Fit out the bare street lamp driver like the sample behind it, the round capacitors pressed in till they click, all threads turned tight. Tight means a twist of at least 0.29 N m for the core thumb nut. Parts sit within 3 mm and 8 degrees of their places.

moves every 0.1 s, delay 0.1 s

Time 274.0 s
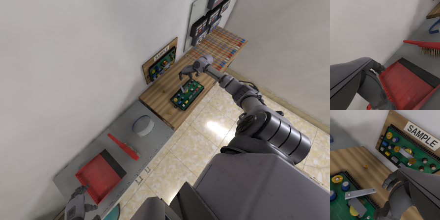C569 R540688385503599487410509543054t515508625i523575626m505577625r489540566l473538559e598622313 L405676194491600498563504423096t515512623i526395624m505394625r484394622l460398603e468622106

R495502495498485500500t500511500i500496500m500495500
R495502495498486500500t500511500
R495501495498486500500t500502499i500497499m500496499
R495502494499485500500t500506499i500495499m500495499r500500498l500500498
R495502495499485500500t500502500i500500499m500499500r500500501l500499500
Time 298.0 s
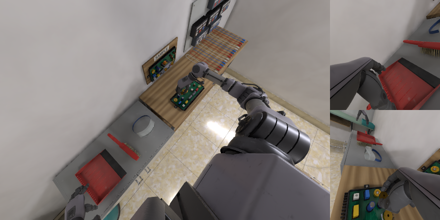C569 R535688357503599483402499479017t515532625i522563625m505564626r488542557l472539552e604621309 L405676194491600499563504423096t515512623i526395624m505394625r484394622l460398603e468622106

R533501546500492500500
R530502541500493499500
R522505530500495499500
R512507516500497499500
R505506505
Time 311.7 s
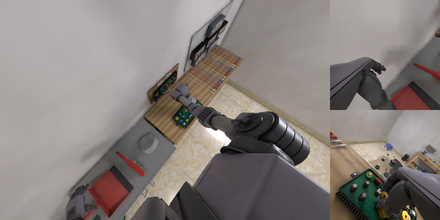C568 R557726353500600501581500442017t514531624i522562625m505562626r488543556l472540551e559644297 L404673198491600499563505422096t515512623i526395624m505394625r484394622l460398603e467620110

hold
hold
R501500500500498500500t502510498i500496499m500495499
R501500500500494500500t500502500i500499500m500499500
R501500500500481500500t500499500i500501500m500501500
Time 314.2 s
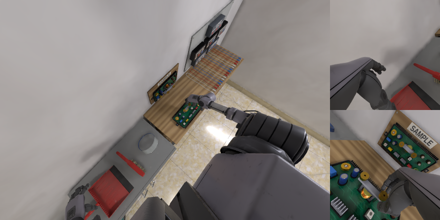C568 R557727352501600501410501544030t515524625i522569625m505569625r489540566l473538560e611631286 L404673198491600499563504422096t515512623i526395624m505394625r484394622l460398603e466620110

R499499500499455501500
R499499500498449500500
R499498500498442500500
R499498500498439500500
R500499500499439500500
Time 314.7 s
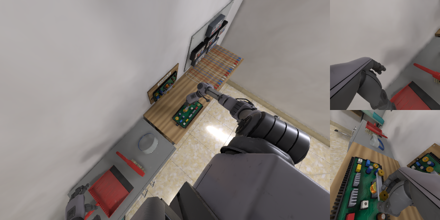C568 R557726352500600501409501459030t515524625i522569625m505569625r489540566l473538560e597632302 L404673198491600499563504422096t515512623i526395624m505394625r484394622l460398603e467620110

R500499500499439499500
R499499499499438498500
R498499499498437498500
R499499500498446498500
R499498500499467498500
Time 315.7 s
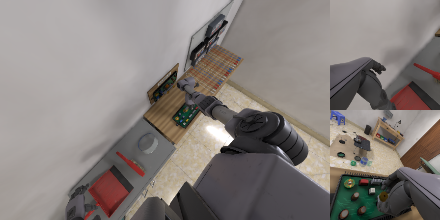C568 R557726352500600500524500403030t515524625i522569625m505569625r489540566l473538560e560637309 L404673198491600499563504422096t515512623i526395624m505394625r484394622l460398603e467620110

R500500500500505500500
R500500501500507500500t500505500i500495500m500495500
R500500500500512500500t501500500i500495500m500495500
R500500499500521500500i499495500m500495500
R501500499500532500500t501505499i500498499m500499499
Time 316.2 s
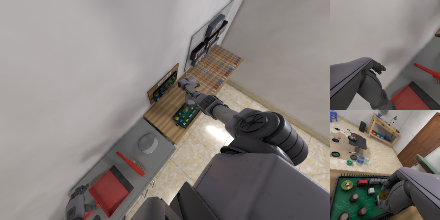C568 R557726352500600500513500401020t514529625i522564626m505564626r489540566l473538560e561636310 L404673198491600499563504422096t515512623i526395624m505394625r484394622l460398603e467620110

R500500501500546500500t501513497i500497499m500498499r500500498l500500498
R500500501500557500500t502518495i500495498m500496498r500500497
R500500500500560501500i499493498m500495498l500500497
R500500499501562501500i499491497m500493497r500500497
R499500499501561501500r500500497l500500498
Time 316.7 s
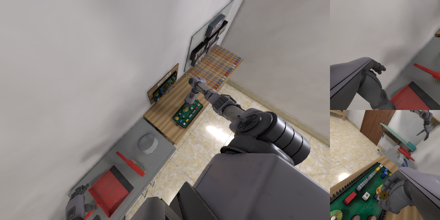C568 R557726352501600500435501424017t514532624i522564626m505563625r489540563l473538558e582634307 L404673198491600499563504422096t515512623i526395624m505394625r484394622l460398603e466620110

R499500499501560502500l500500498
R499499500501556502500r500500497l500500498
R499500500501550501500
R499500500501544501500r500501497l500501498
R499500500501540501500
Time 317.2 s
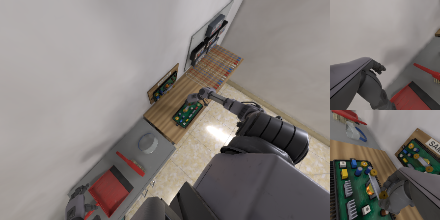C568 R557727352502600499401502516017t514531624i522563625m505562625r489540559l473538555e609629293 L404673198491600499563504422096t515512623i526395624m505394625r484394622l460398603e466620110

R499500501501537501500
R499499501501535500500m500495498r500501498l500501498
R499499501502535500500
R498500501502535500500
R498499501501535500500t501513496i499493498m500496499r500501500l500501499
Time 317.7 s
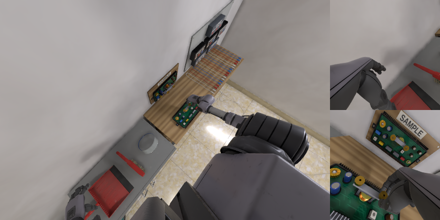C568 R557726352500600499433501574017t515531624i522563625m505562625r488542556l472539552e609635277 L404673198491600499563504422096t515512623i526395624m505394625r484394622l460398603e467620110

R499500502501540500500t502515496i499492498r500501500
R499500502501547500500m500495498
R499500502501554500500
R500500503501558499500
R500500502500561499500
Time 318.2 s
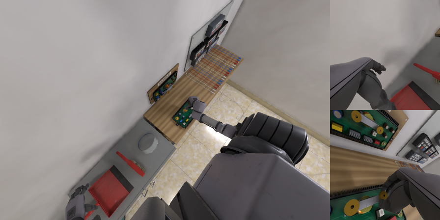C569 R556727352499600499504501600017t514530625i522562625m505561625r488543556l472540551e598644267 L404673198491600498563504422096t515512623i526395624m505394625r484394622l460398603e467620110

R501500502500562499500
R501500502500562499500
R501500502500563499500
R501499501499563499500
R501499501499561499500t505517495
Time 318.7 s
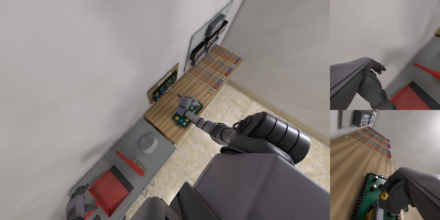C569 R556727353499600501591501542017t513530625i522562625m505561625r488543556l472540551e574650276 L404673198491600498563504422096t515512623i526395624m505394625r484394622l460398603e467620110

R502500501499562499500
R502500500499562500500
R501499500498554500500
R501499500498531500500
hold
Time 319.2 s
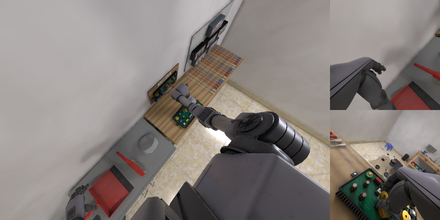C568 R557727353500600501581501442017t513530624i522562625m505562625r488543556l472540551e559644297 L404673198491600499563505422096t515512623i526395624m505394625r484394622l460398603e467620110

hold
hold
R502499500499498500500t503510498i500495499m500497499
R502499500499494500500t500502500i500499500m500499500
R501500500499481500500t500499500i500501500m500501500
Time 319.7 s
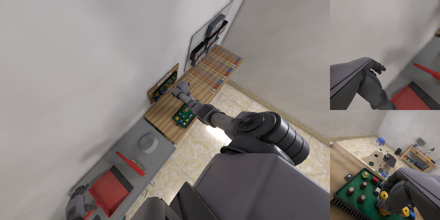C568 R557726353500600501576500435017t514531624i522563626m505562625r488543556l472540551e558643299 L404673198491600499563504422096t515512623i526395624m505394625r484394622l460398603e467620110

R501500501499466500500
R500500500500451500500t500500499i500501500m500501500
R500501500500444500500t500500499i500502500m500501500
R500501499500440500500t500496500i500504500m500504500
R500501499500438500500t500495500i501505500m500505500r500498504l500498503
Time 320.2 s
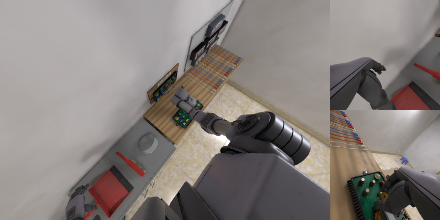C568 R557726353500600500600500495021t514528624i522564626m505564625r488543556l472540551e565648286 L404673198491600499563504422096t515512623i526395624m505394625r484394622l460398603e467620110

R500500499500439500500t501495500r500497506l501498505
R499500499500439501500t501498500r500498508l501498506
R499500500500438501500t501500500l500499505
R500500499500437501500t500501500r500500504l500499504
R500500499500438501500t500501500
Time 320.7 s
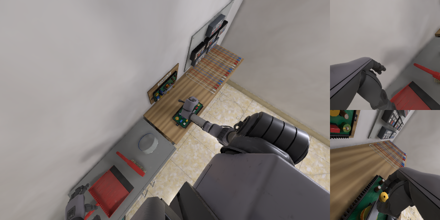C568 R556726353501600499549500587031t515523624i522569626m505569625r489540564l473538557e587648268 L404673198491600499563504422096t515512623i526395624m505394625r484394622l460398603e466620110

R500500499500440501500
R500500499500449501500r500500501
R500499500500457502500
R500500501500463502500
R501500501500464501500
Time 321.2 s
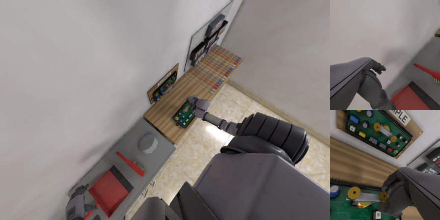C568 R556727352501600500455501589030t515524624i522569626m505569625r489540566l473537559e606639271 L404673198491600499563504422096t515512623i526395624m505394625r484394622l460398603e466620110

R501500500499465500500
R500499500499466500500
R500499500499465500500
R500499500499462500500
R499499500498459501500
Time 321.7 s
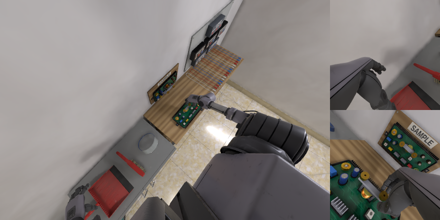C568 R557727352501600501410501544030t515524624i522569626m505569625r489540566l473537559e611631285 L404673198491600499563504422096t515512623i526395624m505394625r484394622l460398603e466620110

R499499500498456501500
R499498500498448501500
R500498501499441500500
R501499499498438500500
R500500498498439499500
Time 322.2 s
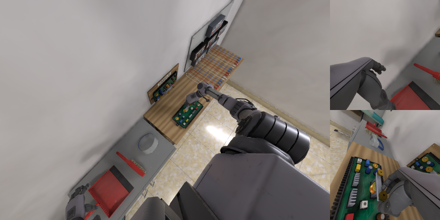C568 R557727353500600502409501459031t515524624i523570626m505569625r489540566l473537559e597632302 L404673198491600499563505422096t515512623i526395624m505394625r484394622l460398603e467620110

R499499500499438499500
R499499500499438499500
R500499500499438498500
R499499500499446498500
R499499500499468498500
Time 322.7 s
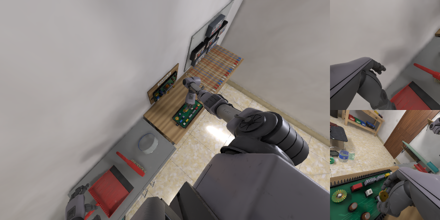C568 R557727352499600501484501401030t515524624i522570626m505569625r489540566l473537559e565635311 L404673198491600499563504422096t515512623i526395624m505394625r484394622l460398603e467620110

R501500500500489498500
hold
R500500500
R499500500500500500500
hold
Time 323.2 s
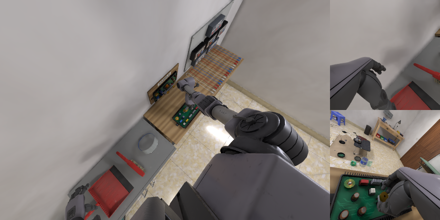C568 R557726352500600500524500403030t515524624i522570626m505569625r489540566l473537559e559636309 L404673198491600499563504422096t515512623i526395624m505394625r484394622l460398603e467620110

hold
R500500500500502500500t500503500i500496500m500497500
R500500500500504500500t500505500i499493500m500495500
R500500500500507500500t500505500m500495500
R500500500500510500500t500505500i499493500m500495500
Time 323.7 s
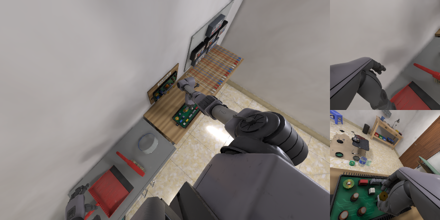C568 R557727352500600500520500402023t515527624i522565626m505566625r489540566l473537559e560636310 L404673198491600499563504422096t515512623i526395624m505394625r484394622l460398603e467620110

R500499500500519500500t500499500i499493500m500495500
R500500499500530500500t500499500i500498499m500495500
R501500500500544500500t501503499i500496498m500499499
R500500501501554501500t501509498i500494498m500497498r500500499l500500499
R500500501501559501500t501514497i499492498m500495497r500500497l500500498
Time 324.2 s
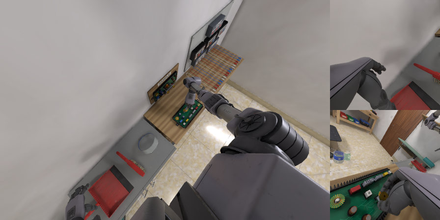C568 R557727352501600500467500406019t515528624i522561625m505563626r489540566l473537559e568635311 L404673198491600499563504422096t515512623i526395624m505394625r484394622l460398603e466620110

R499499501500562501500t501514496i499490497m500492496l500500497
R499499501500563501500i499490497m500492497r500500497
R499499501501562501500r500500497l500500498
R499499502501556501500l500500498
R500500502501550501500r500500497l500500498
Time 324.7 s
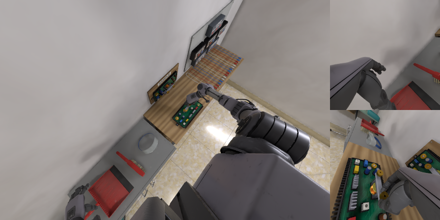C569 R556727352502600499401501486016t515530624i522560626m505563625r489540562l473537556e601631299 L404673198491600499563504422096t515512623i526395624m505394625r484394622l460398603e466619110

R500500502502546501500
R501499502502540500500r500501497l500501498
R501499502502537500500
R501500502502535500500
R501499502501535500500t500512497i499491497m500494498r500501498l500501498
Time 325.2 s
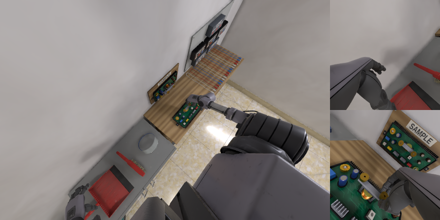C569 R556727352500600499419501558016t515530624i522560626m505562625r488541558l473538553e611632284 L404673198491600499563504422096t515512623i526395624m505394625r484394622l460398603e467620110

R501499502501534500500t500511497i499492497
R501500502501535500500t500512497i499491497
R501500501501538500500t501514496m500493497r500501499l500501499
R501500501501544499500
R502500501501550499500t501513496m500494497l500501499
